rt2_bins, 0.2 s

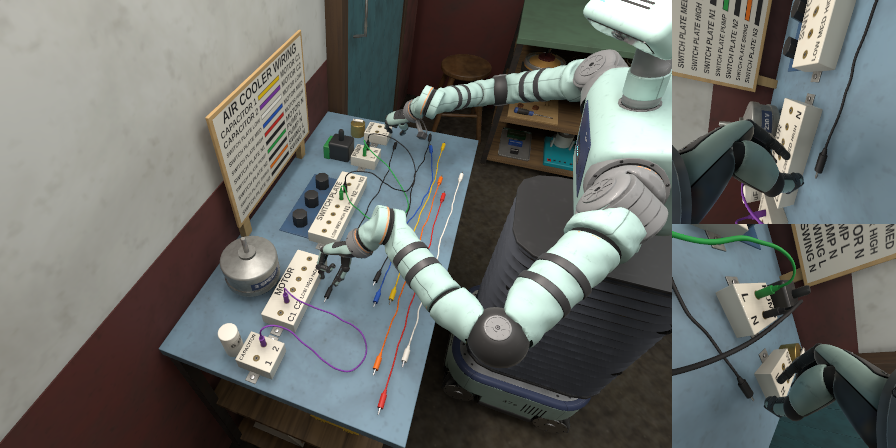R 581 -237 824, 1 -46 -89, 100 2 0, 12, tips 13 22 105, 13 57 106, 5 36 62. L 573 365 823, 8 45 -89, -99 17 0, 12, tips 13 -22 105, 13 -57 106, 5 -36 62. Base. Camera 355 848 1581, 26 -63 -74, -93 -36 -2

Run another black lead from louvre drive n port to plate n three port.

0 128 129 117 103 127 131 217 128 128 128 128 128 128 128 128 128 128 127 117 152 124 130 215 128 128 128 128 128 128 128 128 128 128 128 128
